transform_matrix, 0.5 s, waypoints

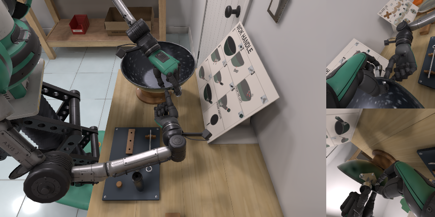R 487 -154 133, 10 90 43, 2 43 -90, 0, tips 15 37 124, 18 56 125, 7 45 63, -10 43 56, -22 42 51. L 499 -153 154, 14 -24 -96, -50 82 -28, 31, tips 15 -15 124, 15 -78 125, 6 -45 63, -10 -43 56, -22 -42 51. Base. Camera 341 -603 646, 17 60 -78, 96 -29 -1
right matrix: 0.995 0.018 0.101 0.487 -0.099 0.433 0.896 -0.154 -0.028 -0.901 0.432 0.133; gripper: 0.000; thumb: 0.015 0.037 0.124; index: 0.018 0.056 0.125; middle: 0.007 0.045 0.063; ring: -0.010 0.043 0.056; little: -0.022 0.042 0.051
left matrix: -0.856 -0.499 0.138 0.499 -0.517 0.821 -0.241 -0.153 0.007 -0.278 -0.961 0.154; gripper: 0.031; thumb: 0.015 -0.015 0.124; index: 0.015 -0.078 0.125; middle: 0.006 -0.045 0.063; ring: -0.010 -0.043 0.056; little: -0.022 -0.042 0.051
base: 0.000 0.000 0.000

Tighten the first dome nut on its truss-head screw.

right matrix: 0.993 -0.065 0.101 0.487 -0.062 0.438 0.897 -0.154 -0.103 -0.897 0.430 0.133; thumb: 0.022 0.062 0.113; index: 0.020 0.034 0.115; little: -0.021 0.041 0.052
left matrix: -0.855 -0.500 0.139 0.499 -0.518 0.819 -0.246 -0.153 0.009 -0.282 -0.959 0.154; gripper: 0.016; thumb: 0.016 -0.033 0.121; index: 0.017 -0.061 0.123; ring: -0.010 -0.044 0.056; little: -0.021 -0.042 0.051
